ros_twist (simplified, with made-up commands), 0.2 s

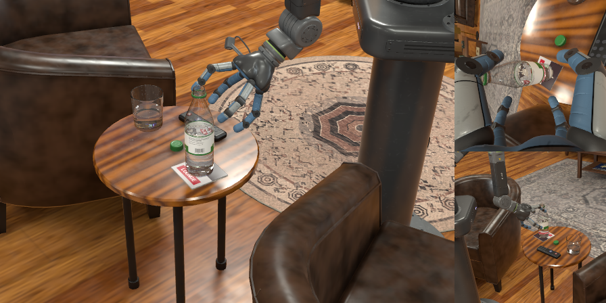R 446 218 649, 68 33 -66, -70 1 -71, 116, tips 0 -66 146, 66 0 147, 0 66 147, -66 0 147. Camera 354 1509 1433, 4 -82 -57, -100 -7 2

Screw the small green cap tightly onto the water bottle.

twist: {linear: {x: 0.041, y: -0.065, z: -0.022}, angular: {x: -0.55, y: 0.28, z: 0.84}}
gripper: {position: 0.116}
thumb: {thumb_x: 0.000, thumb_y: 0.000, thumb_z: 0.000}
index: {index_x: 0.000, index_y: 0.000, index_z: 0.000}
middle: {middle_x: 0.000, middle_y: 0.000, middle_z: 0.000}
ring: {ring_x: 0.000, ring_y: 0.000, ring_z: 0.000}
